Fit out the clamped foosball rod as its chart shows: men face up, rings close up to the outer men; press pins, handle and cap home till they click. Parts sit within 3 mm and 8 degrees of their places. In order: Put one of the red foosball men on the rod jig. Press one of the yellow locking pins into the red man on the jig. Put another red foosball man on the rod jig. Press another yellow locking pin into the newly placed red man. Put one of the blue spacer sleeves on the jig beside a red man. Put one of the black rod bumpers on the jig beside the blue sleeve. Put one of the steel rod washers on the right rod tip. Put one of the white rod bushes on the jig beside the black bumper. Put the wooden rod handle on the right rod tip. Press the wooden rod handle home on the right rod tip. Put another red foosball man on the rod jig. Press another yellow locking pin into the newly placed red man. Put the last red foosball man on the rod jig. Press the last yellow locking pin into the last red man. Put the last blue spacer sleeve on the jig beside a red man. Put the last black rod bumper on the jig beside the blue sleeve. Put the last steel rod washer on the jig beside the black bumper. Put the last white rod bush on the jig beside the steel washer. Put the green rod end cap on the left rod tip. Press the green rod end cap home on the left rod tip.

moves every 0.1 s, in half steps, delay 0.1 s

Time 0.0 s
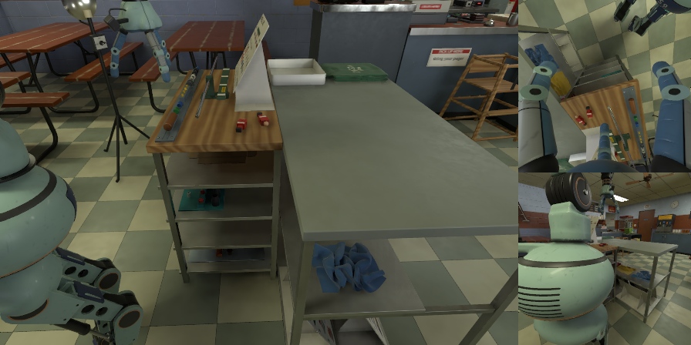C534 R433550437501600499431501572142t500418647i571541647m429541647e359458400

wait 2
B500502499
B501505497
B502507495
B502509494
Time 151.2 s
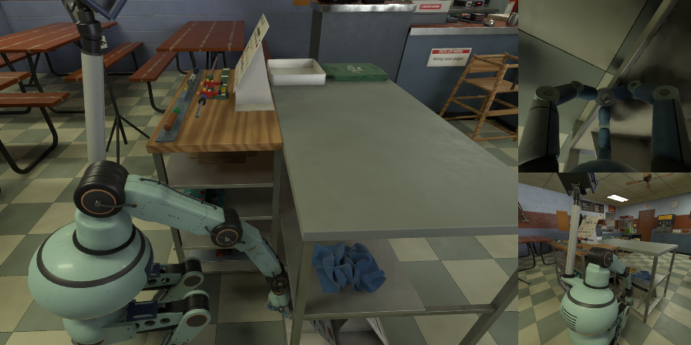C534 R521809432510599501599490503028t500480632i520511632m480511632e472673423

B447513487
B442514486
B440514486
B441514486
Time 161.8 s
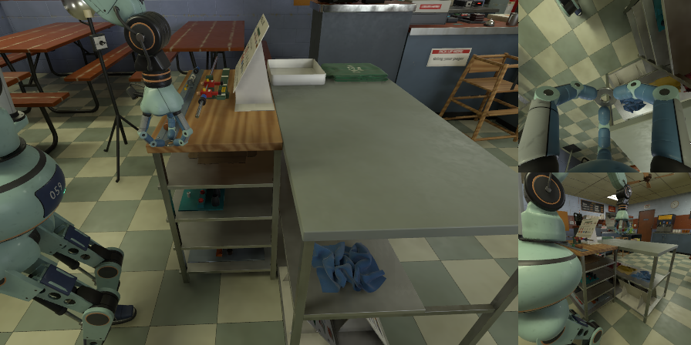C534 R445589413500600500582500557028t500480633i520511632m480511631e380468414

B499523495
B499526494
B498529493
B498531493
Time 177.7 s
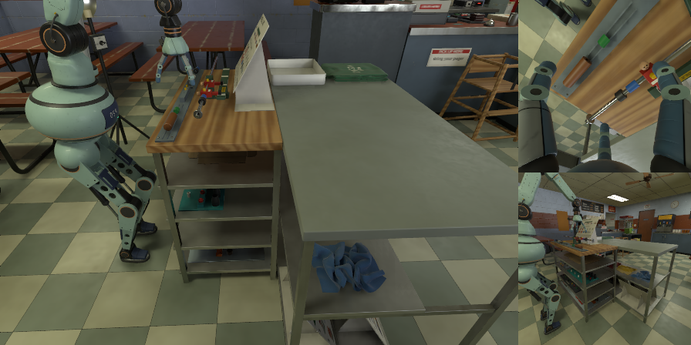C534 R424585539500600500596500529142t500418647i571541647m429541647e358465547

hold
hold
hold
hold
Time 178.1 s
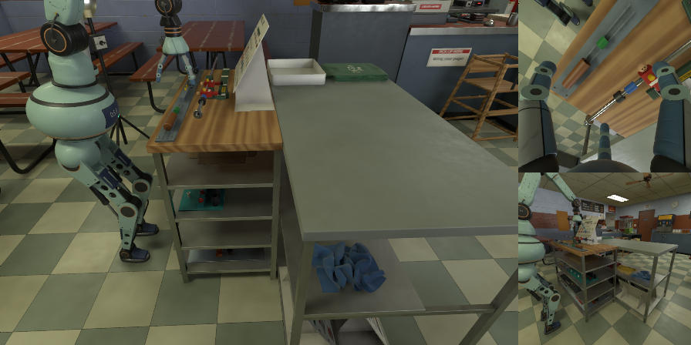C534 R424585539500600500596500529142t500418647i571541647m429541647e358465547

hold
hold
R497506520t500503500i497499500m503498500
R494510545499502502500t500512500i490494500m510494500
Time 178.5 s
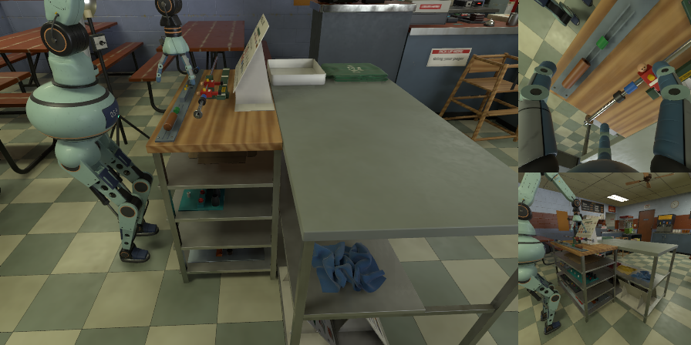C534 R424585540500600500596500529142t500418647i571541647m429541647e358465547

R493514566499504504500m510494500
R494518576501506504500t500510499i491495499m509495499
R492520580501506503500t500507499i491495499m509495499
R492520580501504503500t500506500i490495500m510494500
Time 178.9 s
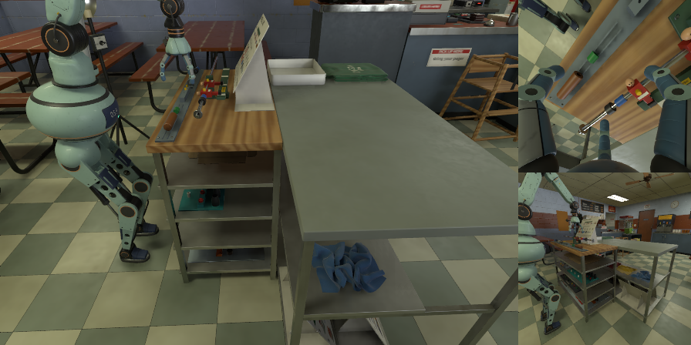C534 R422588553498600499597502526123t500430647i560535647m440534647e360466551

R490518581501504503500t500506500i490494500m511494500
R492518582501506504500t500506500i489494500m511494500
R492520582t500507500i490494500m511494500
R491520584501504503500t500508500i490494500m510494500
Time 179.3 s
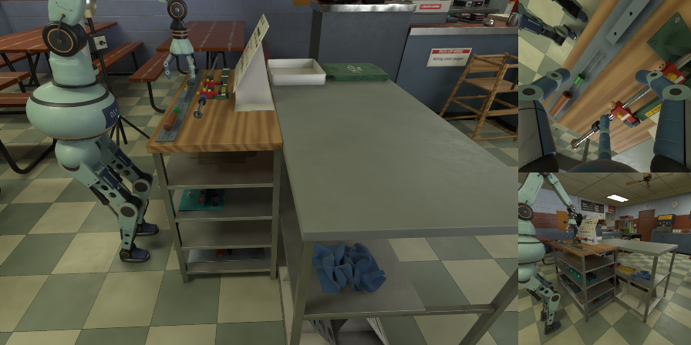C534 R420592571496600499597504522099t500438647i549528647m452528646e363468558

R492518582501506503500t500509500i496497500m504497500
R492518582501506504500t500509500i496497500m504498500
R492520582501504504500t500509500m502499500
R492520582501504503500t500499500i498499500
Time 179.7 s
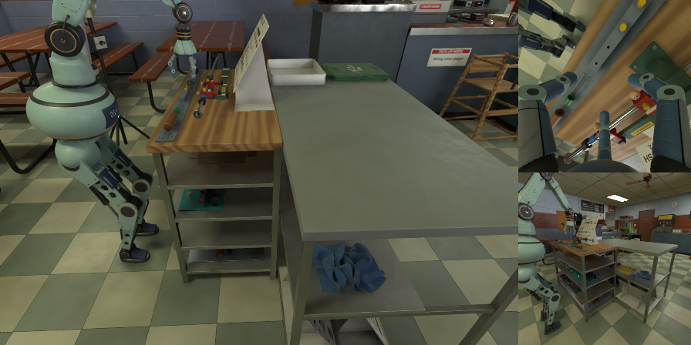C534 R418597592493600499598507518079t500450647i540523647m461523647e368473568

R494520583501506503500t500502500i493496499m506496499
R494520583501506503500t500504500i499500500m501500500
R491520584501504504500t500505500i497499500m503498500
R492518582501504504500t500504500i502502501m497502501
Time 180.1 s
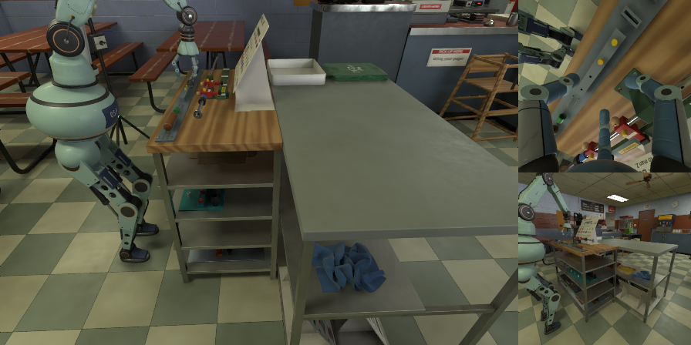C534 R416602610490600499599510514070t500454647i536521646m464521646e372478578

R492518582501506503500i502501500m498501500
R492518582501506503500
R492520582501504503500
R492520582501504503500
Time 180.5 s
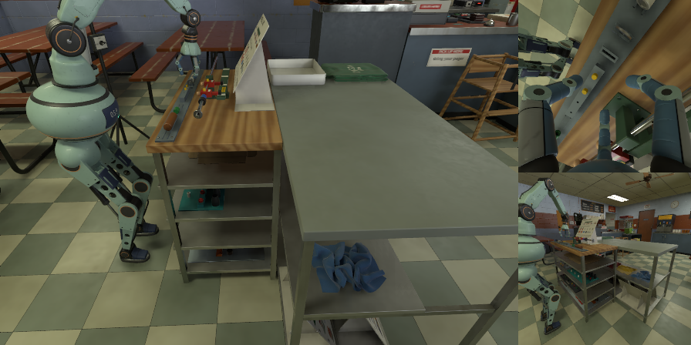C534 R414606629488599499599512510071t500456647i538522647m462522646e374485588

R492518582501504503500
R491518584501504504500
R493518578501506504500
R493518572
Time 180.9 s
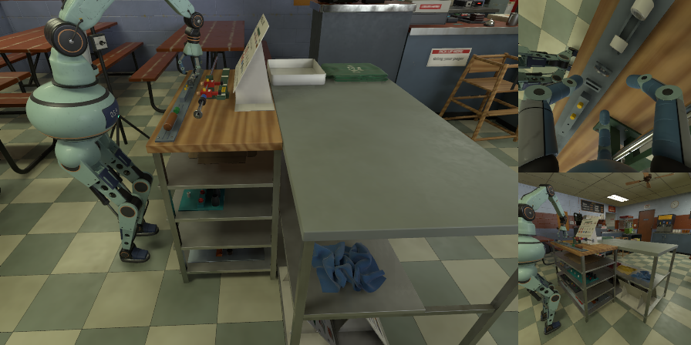C534 R413610647485599499599515507072t500456647i538522646m462522646e376495599

R493514559502504501500
R495510543
R499506521
R500502506
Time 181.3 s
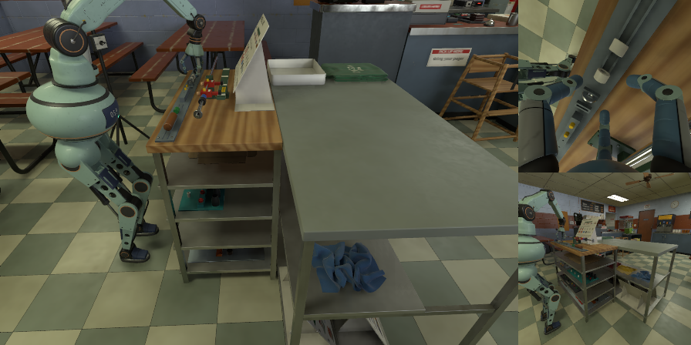C534 R411613658484599499599516504072t500456647i538522646m462522646e376500604

R499498502500500500500
R500500500
hold
hold
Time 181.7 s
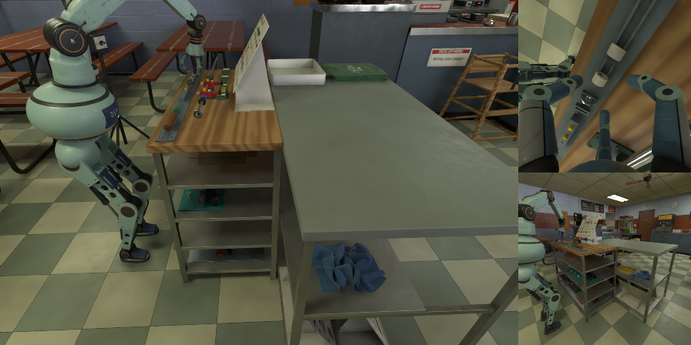C534 R411613659484599499599516504072t500456647i538522646m462522646e376500605

hold
R504520501
R506540502502498501500
R506546502
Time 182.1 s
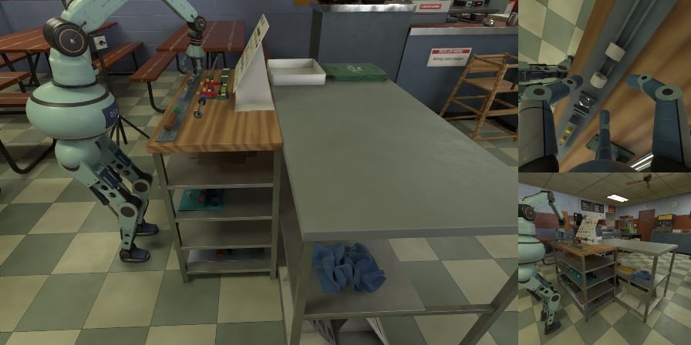C534 R412618659484599499599516505072t500456647i538522646m462522646e377503606

R504536501
R500520500
R500506500500500500500
hold
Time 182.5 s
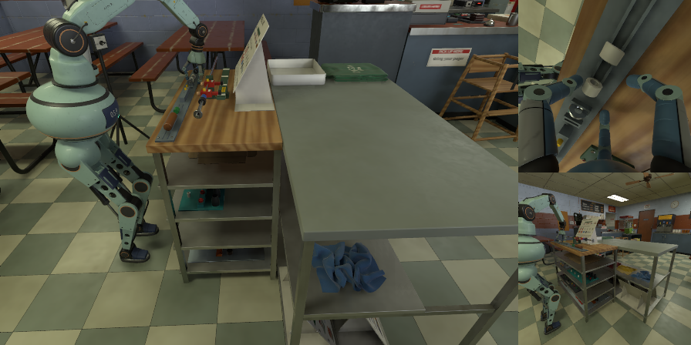C534 R412623659483599499598517505072t500456647i538522646m462522646e379506607

Rt500505500i496498500m504498500
hold
Rt500505500i496498500m504498500
Rt500505500i496498500m504498500
Rt500499500i496498500m504497500
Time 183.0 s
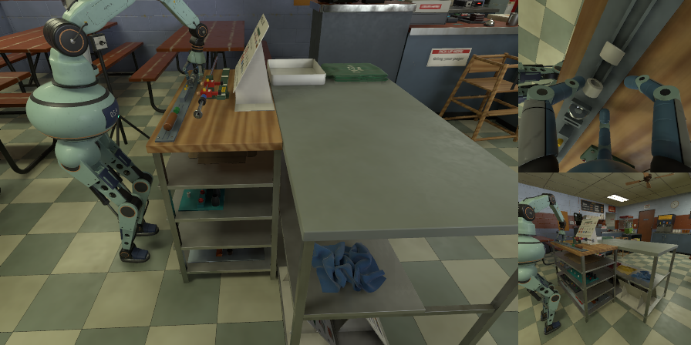C534 R412623659483599500598517505063t500460647i535520647m466520646e379506607

Rt500499500i496498500m504497500
Ri496497500m504497500
Ri496497500m504498500
Ri496497500m504498500
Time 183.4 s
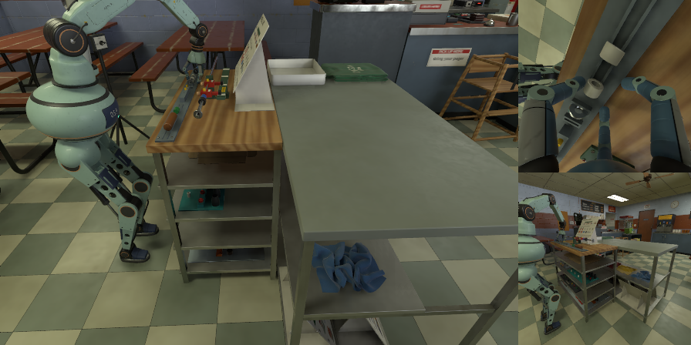C534 R412623659483599500598517505058t500460647i531518647m470517646e379506607

Ri496498500m504498500
Ri496498500m504498500
Ri496498500m504498500
Ri496498500m504498500
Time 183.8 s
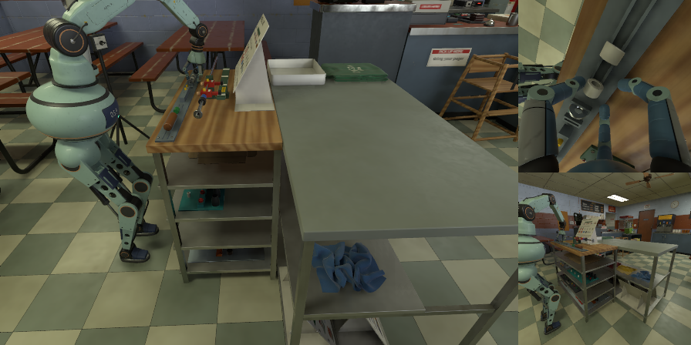C534 R412623659483599500598517505050t500460647i526515646m475515646e379506607

Ri496498500m504498500
Ri496498500m504498500
Ri496498500m504498500
Ri496498500m504498500
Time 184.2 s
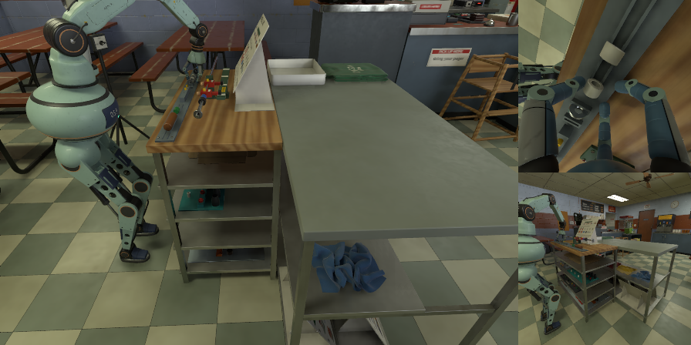C534 R412623659483599500598517505043t500460647i521512647m479512646e379506607

Ri496498500m504498500
Ri496497500m504497500
Ri496497500m504497500
Ri496497500m504497500
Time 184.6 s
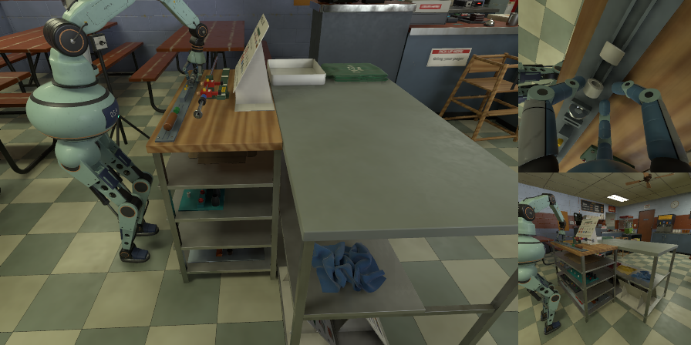C534 R412623659483599500598517505036t500460647i517510647m484510647e379506607

Ri496498500m504498500
Ri495498500m504498500
Ri495498500m504498500
Ri495497500m504497500
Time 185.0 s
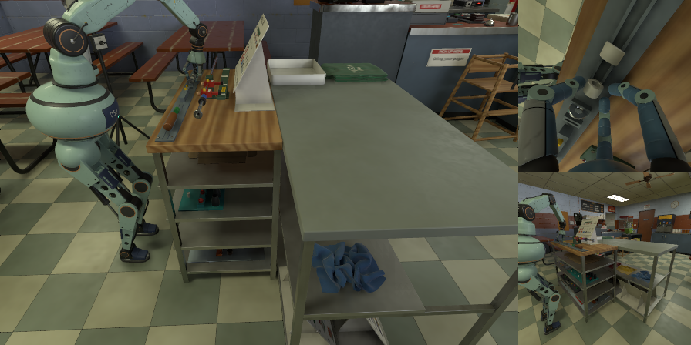C534 R412623659483599500598517505029t500460647i512507647m488507647e379506607

Ri495497500m505497500
Ri495497500m505497500
Ri495497500m505497500
Rt500503499i497498498m503499498
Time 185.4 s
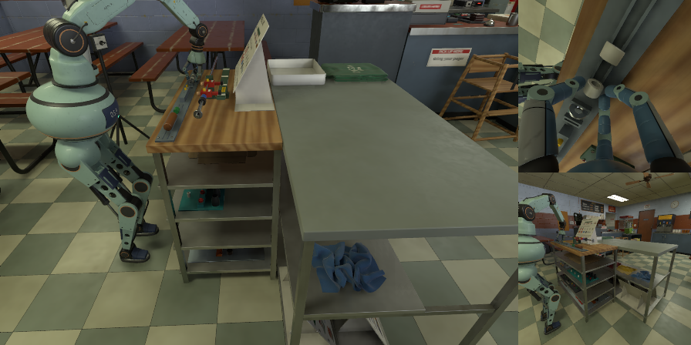C534 R412623659483599500598517505022t500460647i507504647m492504647e379506607

Rt500507498i493496495m507496495
Rt500505500i497499499m503499499
Rt500501500i495498498m504499498
Rt500505499i490496495m510496495
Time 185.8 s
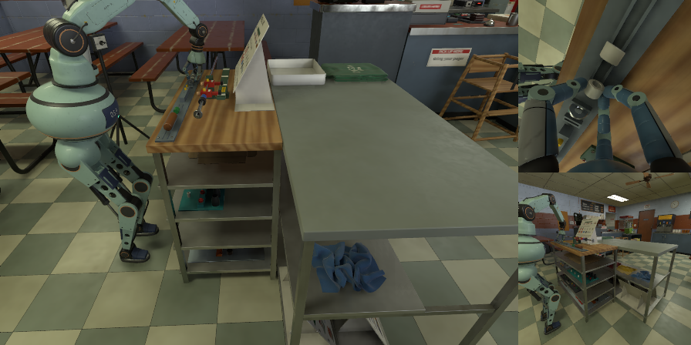C534 R412623659483599499598517505017t500463646i506502646m494502646e379506607

Rt500509498i485493491m515493491
Rt500510498i485493491m515493491
Rt500510498i485493491m515493491
hold
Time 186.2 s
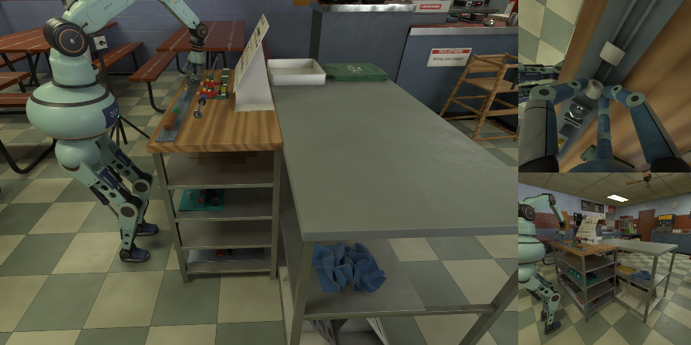C534 R412622659483599500598517505015t500464646i505501646m494501646e379506607

R498500499t500510497
R496500501m515493491
R496500501i485493490
R498500499
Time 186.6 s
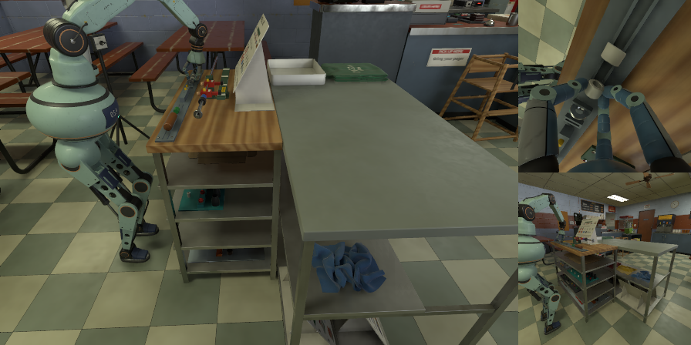C534 R412622659483599500598517505015t500464646i505502647m494502646e379506607

hold
hold
R500474494
R502448482
R506444449499500496500
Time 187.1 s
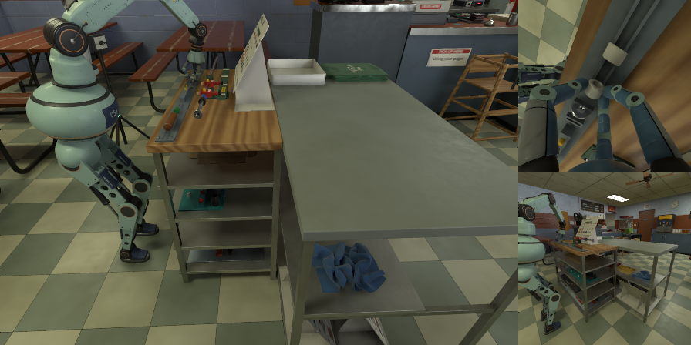C534 R412619658483599500598517505015t500464646i505502647m494501646e377502605

R509452416499500496500
R513456400499500496500
R513458400499500496500
R513458400499500496500
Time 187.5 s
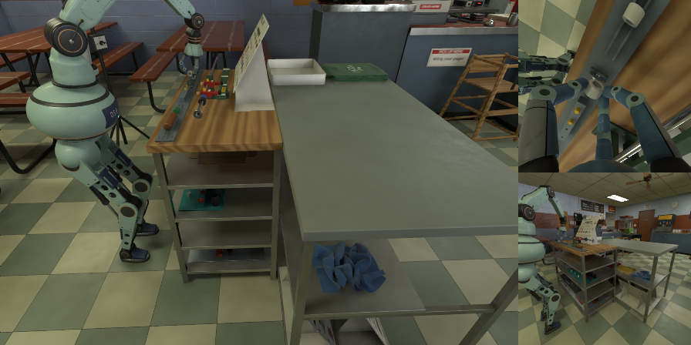C534 R414608640487599500599513505015t500464646i505502647m494501646e375487591

R513460400499500496500
R514462397498500493500
R514464397
R517470395499500496500
